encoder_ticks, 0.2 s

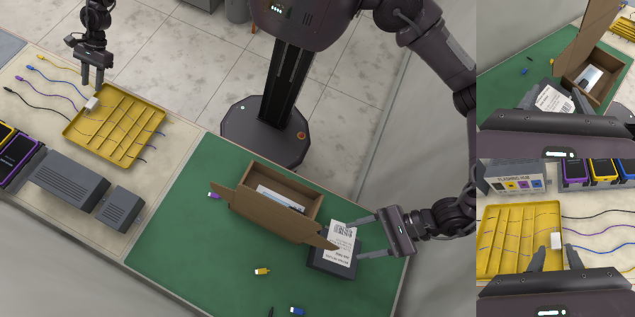R joints 11 106 -53 105 -8 0 -82, 461 -517 81, 63 3 -78, 5 -100 0, 41. L joints 24 70 -12 82 -70 19 -141, 552 400 178, 48 -58 -66, -77 -64 0, 65. Torso joints 748. Base. Camera 779 145 910, -35 -13 -93, -46 89 5
2175,3250,1448,3245,1958,2052,1110,41,2320,2845,1906,2980,1254,2259,448,65,748,0,0,2048

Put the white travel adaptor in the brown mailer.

2170,3218,1466,3221,1940,2048,1095,38,2321,2845,1905,2979,1254,2258,448,65,748,0,0,2048
